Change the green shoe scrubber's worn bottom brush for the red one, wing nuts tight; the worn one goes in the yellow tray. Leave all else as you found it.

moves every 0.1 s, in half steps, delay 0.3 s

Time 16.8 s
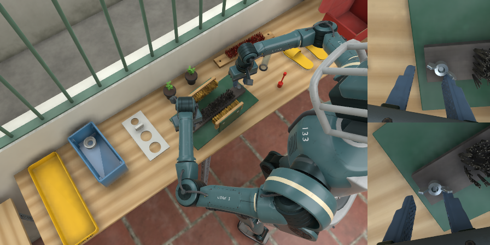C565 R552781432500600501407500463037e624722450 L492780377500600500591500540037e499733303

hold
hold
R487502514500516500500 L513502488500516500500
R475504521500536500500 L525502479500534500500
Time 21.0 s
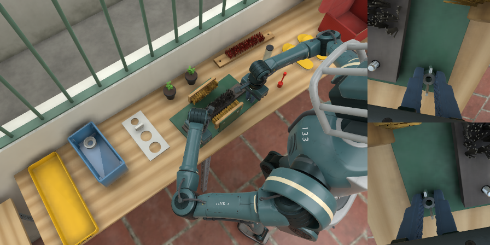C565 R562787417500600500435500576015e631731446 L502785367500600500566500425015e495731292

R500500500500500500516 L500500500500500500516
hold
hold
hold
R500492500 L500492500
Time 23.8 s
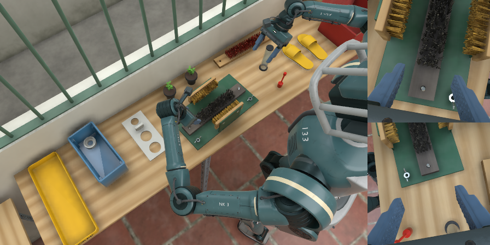C565 R569744443460587470440500580069e664706448 L498763385537587533567500425063e494729295

R510500531 L523526519
R519500557500502500500 L537544530500502500500
R525500579 L543552537
R528500592500504500500 L540554533
R529502596 L533550527
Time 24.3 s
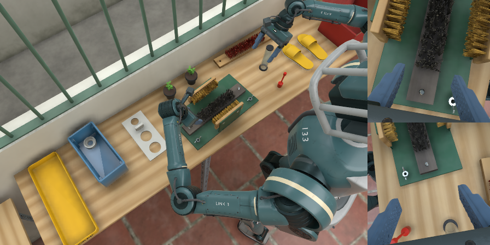C565 R569744444460587470440500580077e665706447 L499764386537587533566500425063e495730296

R531500598500504500500 L528546524
R529502596 L524542521
R531508596502504500500 L519534516
R530520594 L514526513502500500460
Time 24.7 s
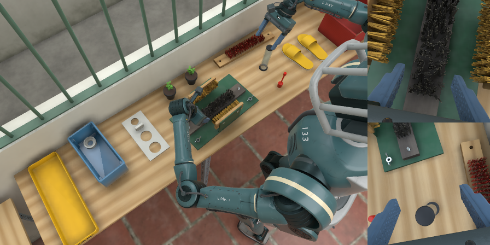C565 R575744461459587471442500582081e665705447 L507775393537587533566500425063e499735301

R529536590 L507514506502500498460
R524554581500502498500 L504504503500500498460
R521570568500504498500
R517574557
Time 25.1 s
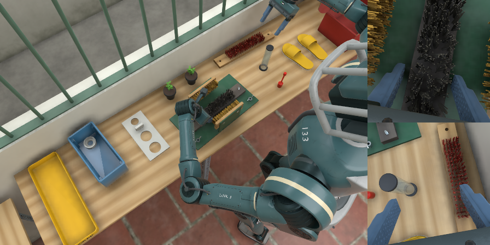C565 R582746483458586472444500583081e660708449 L512784397537587533566500425063e502738304

R512560541502502500500 L500500500500500500460
R507540526 L500498500500500500460
R504520511 L500490500500500500490
L500480500500500500490e500500500
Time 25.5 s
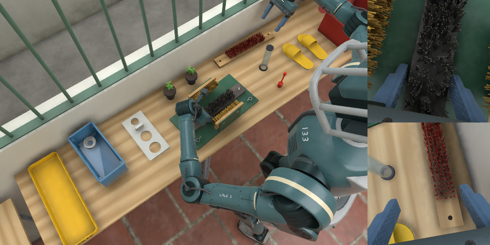C565 R587759497458586472445501584081e652713451 L512784397538586533566500425052e502738305

R500502500 L498464500500500500490
L500456500
L498458500
L500470500
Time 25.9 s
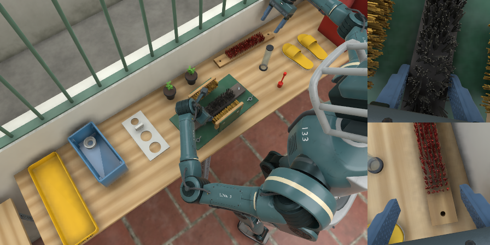C565 R588764501458586473446500584081e648715451 L512783397538587533566500425051e502738305

L500484500
L500494500
hold
hold
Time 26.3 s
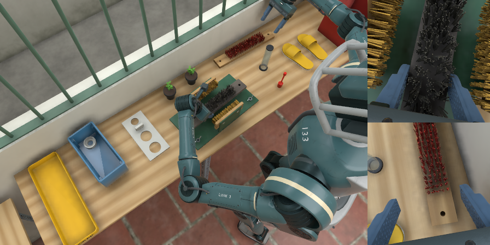C565 R588764501458587473446500584081e648715451 L512775397537587533566500425051e500736305

hold
hold
R500498502
hold
R500498500 L500498500502500498500
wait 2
R489516494500500500496 L500484500
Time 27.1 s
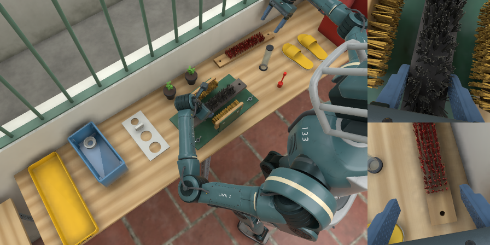C565 R588764501458587473446500584081e648715451 L512774397538587533566500425051e500735305

R478532489 L500464500
R463550482 L500432500
R457558479500502500500 L498410500
R460560477 L493398494500496500500
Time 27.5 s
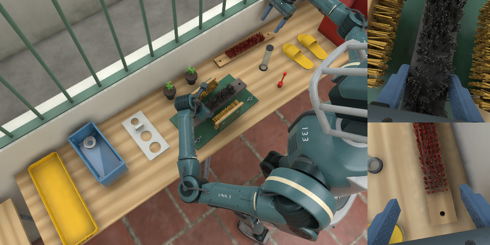C565 R587765501458587473446500584078e648715451 L512773397538586533566500425051e500735305

R467554481 L484402487500492500500
R471550482e484514497 L463420470500484500500
R473546484 L442440453500476498500
R480536488 L425460440500468498500
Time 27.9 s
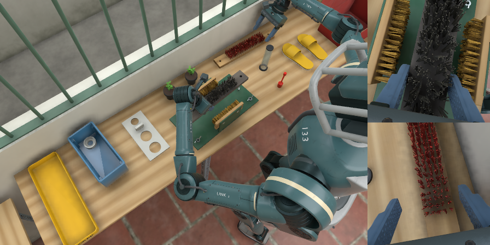C565 R579776497458587473446500584077e644720450 L511757397537587533567500425051e496728306

R486526489500500500460 L418472432500464498500
R493514494500500500460 L416480430500462500500
R496506497500500500460 L416484430500462500500
R500500500500500500460 L414488429500462500500
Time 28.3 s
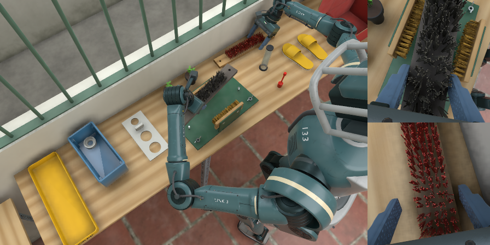C565 R574785494458587473446500584077e641723449 L503744390533587538576500435051e492723296

R502500500500500500460 L412492429500462500500
R502500500500500500490 L414496429500462500500
R500500500500500500490 L412496429500462500500
R500500500500500500490 L413498427500462500500
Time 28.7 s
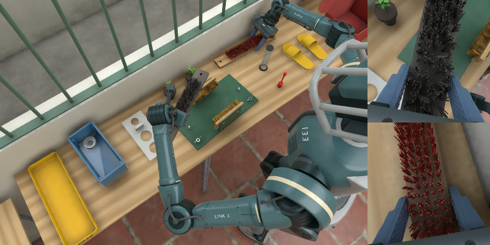C565 R573788493458587473446500584053e640724449 L486740375521586546591500458051e491720280

R500498500 L415500427500462500500
R500492500 L413498427500460500500
R500482500 L413498427500462500500
R500466500 L413498425500462500500
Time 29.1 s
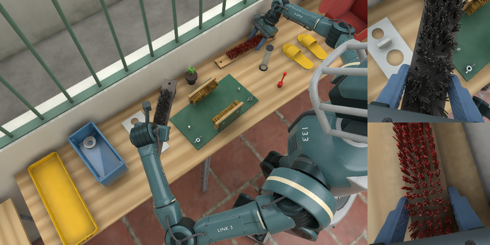C565 R573788493458587473446500584051e640724449 L465739358506587550599500487051e492718267

R500458500 L415500425500462500500
R502462502 L415498425500462502500
R500470500 L413498425500462502500
R500470500 L413498425502462502500
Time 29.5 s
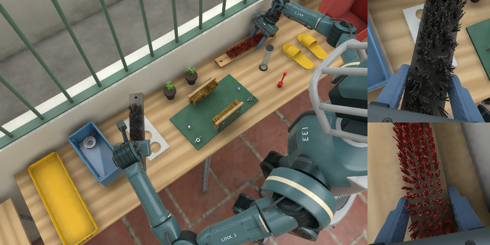C565 R573785493458587473446500584051e641723449 L447739343493587549599499516051e494715258

R500458500 L415498425502462500500
R500432500 L417498426500464500500
R500408498 L424498433500466502500
R505394497 L443498450500474502500
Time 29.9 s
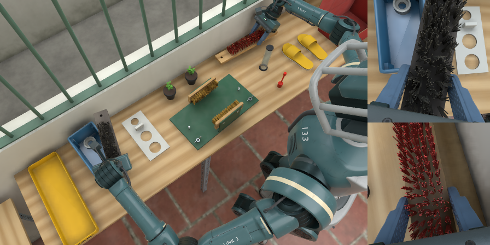C565 R573778493458587473446500584051e643720450 L429739327479587545591499542051e495713254

R508390491 L464498468500484502500
R514394480 L482496486500492502500
R520406471 L495498495
R520430473
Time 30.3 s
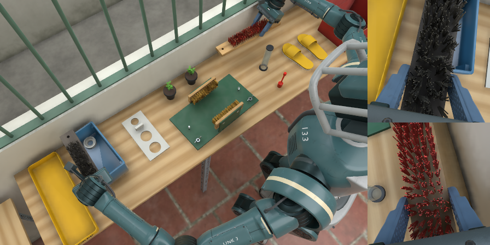C565 R573761493458587473446500584051e646714451 L414740313469587539578499563051e494711256

R514454480
R508478489
R503492496
R500498500 L500498500
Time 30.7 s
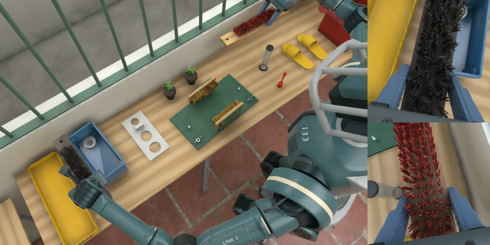C565 R577742488458587473446500584051e652708451 L412739311468587537576500565051e494711256

hold
hold
L500498500502500502500 B500503500
B502509499
B505516497
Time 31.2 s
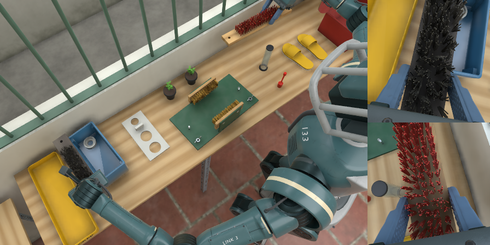C565 R577739487458587473446500584051e654707451 L412740311468587538576500565051e494711256

L498500498 B507521496
B509527496
B510531496
B511534495
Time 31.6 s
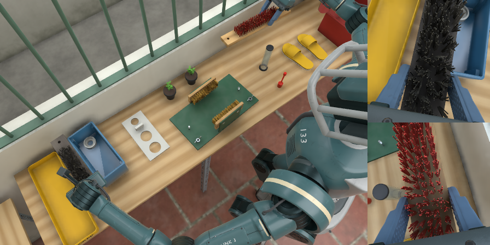C565 R576739485458587473447500585051e651707449 L409739310467586538576501565051e491711254

B511535494
B512536494
B512536495
B511534495
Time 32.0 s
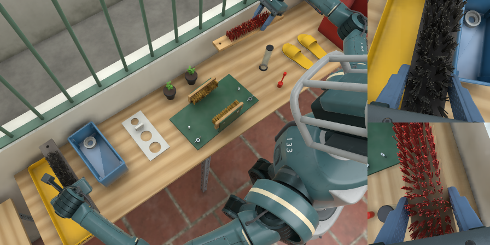C565 R567739478458587474448500585051e642707441 L398739305468587538577500564051e480711248

B510532495
B509528496
B507523497
B505516497
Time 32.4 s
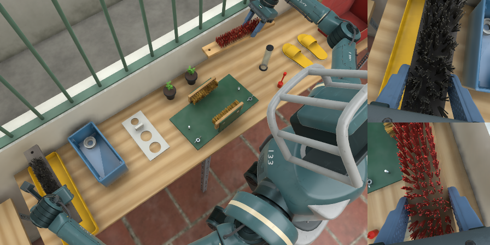C565 R556739469457587474449500586051e631707431 L385740299468587539578500563051e466711241

B503510498
hold
hold
hold
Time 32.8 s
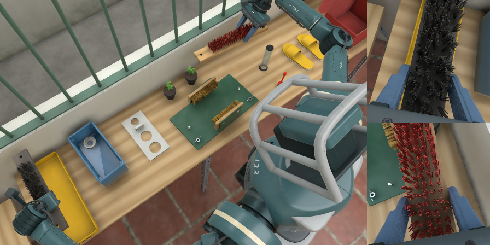C565 R549739464457587475450500587051e624707425 L376740296469587539578500562051e456711237

hold
hold
hold
hold
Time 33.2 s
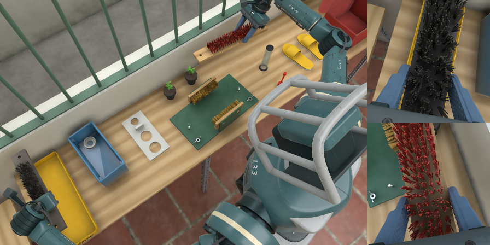C565 R549739463457587475450500587051e623707425 L376739296469586539578500562051e455711236

L502514500
L502534500
L502566500
L502588500
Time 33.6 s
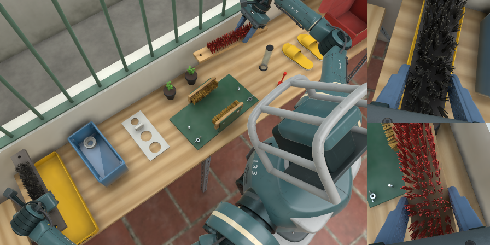C565 R549739463457587475450500587051e623707425 L376740296469586539578500562051e455711236

L502604500
L502600500
L502578500
L502548500
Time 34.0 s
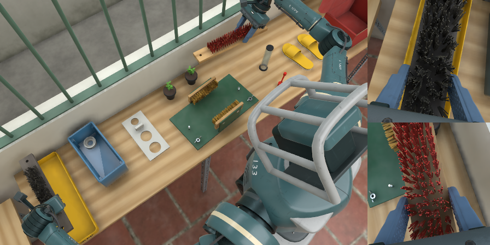C565 R549739463457587475450500587051e623707424 L376752296469586539578500562051e457715235

L500520498
hold
hold
hold
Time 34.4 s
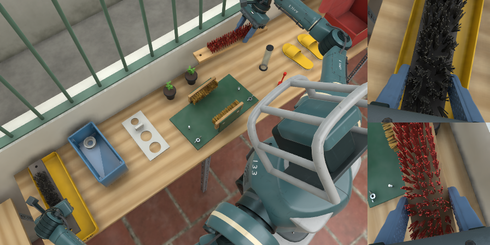C565 R549739463457587475450500587051e623707424 L376769296468587539578501562051e458721236

hold
hold
L500496502
L500494502
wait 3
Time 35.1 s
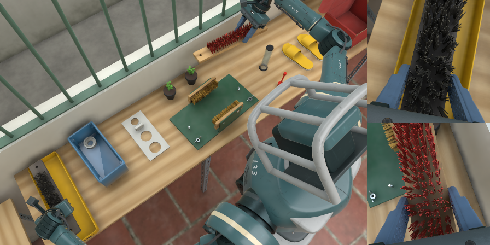C565 R549739463457587475450500587051e623707424 L376770296468587539578501562051e458721236

L506512501502502498500
L512526502502504498500
L514544503500506500500
L512554502500504500500
L508556502
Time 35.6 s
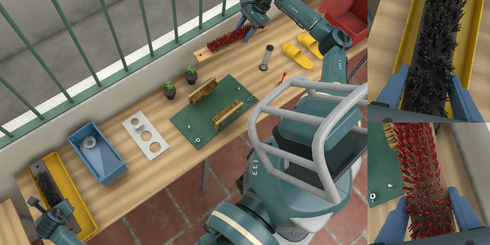C565 R549739463457587475450500587051e623707424 L377771296470587540579499561051e458721237

L502544500
L500528500
L500516500
L500508498
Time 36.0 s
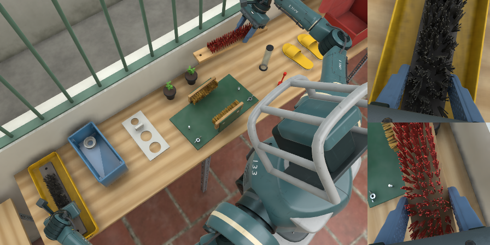C565 R549739463457587475450500587051e623707424 L378782297471587540580499560051e459725237

hold
hold
L502504498498500498515
hold
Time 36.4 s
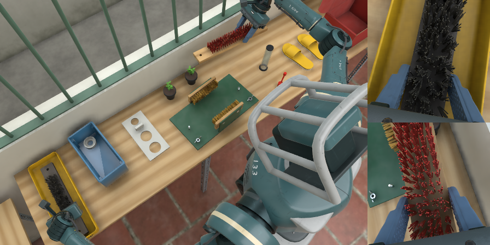C565 R549739463457587475450500587051e623707424 L378785297470586541580500559051e460727238

hold
hold
hold
hold
L500492500
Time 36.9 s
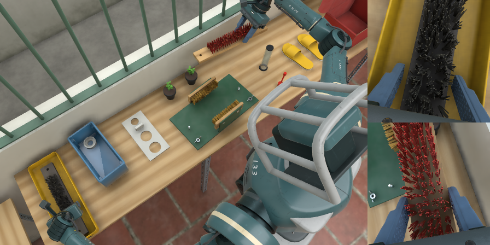C565 R549739463457587475450500587051e623707424 L378785297471586541580499559066e460727238

L500478498
L503452495
L506424493
L515408499500504500534
L526406511500510500500
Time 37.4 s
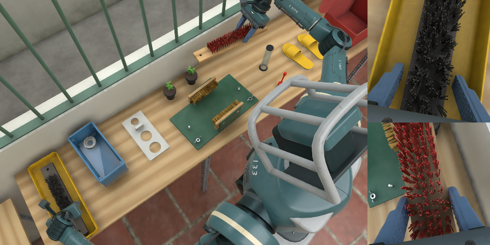C565 R549739463457587475450500587051e623707424 L378783297471587541580499559066e460726238

L541414527500516500500
L555422540500520500500
L567434551500524500500
L574438558500528500500
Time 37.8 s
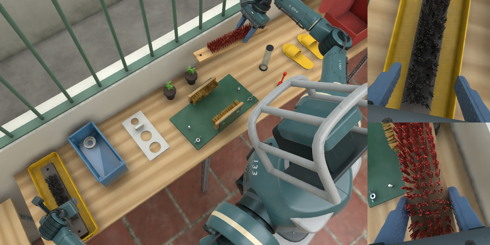C565 R549739463457587475450500587051e623707424 L382766297472587541582499557077e460719232

R499502496 L579446561500530498500
R497510487 L581454564500530498500
R494514470500498502500 L584464566500532498500
R490514449500494502500 L586474567500534500500
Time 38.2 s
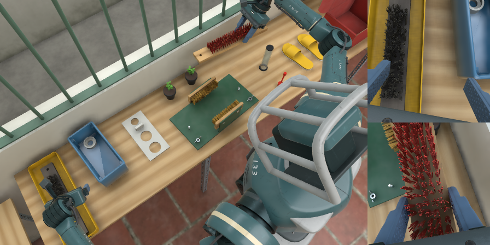C565 R549739463457587475450500587051e623707424 L395752307478587545590500543100e460715229

R484508429500490500500 L588482567502534500500
R479498412500488500500 L588488567502534498500
R479492404498488502500 L590494567500534498500
R478494399498488502500 L592498568500534500500
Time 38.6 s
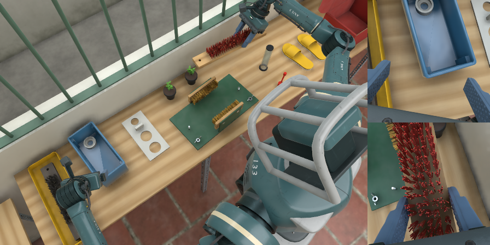C565 R548742458457587474449500586051e627707423 L412744320490587549598500521100e458715233

R478502399498488502500 L590500567500532500500
R476508399500488502500 L590502567502534498500
R479520412500490500500 L591504566502534498500
R484536429498492500500 L593506566500534500500
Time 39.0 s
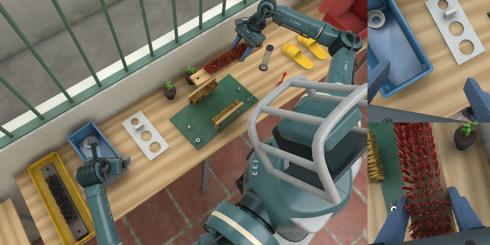C565 R544742441459587471443500582051e631706422 L428742333500587550600500500100e456718240

R490552457 L590504567500532500500
R496566479 L592504568500534500500
R499572494500498502500 L591508566500534500500
R498576500 L591508566502534498500
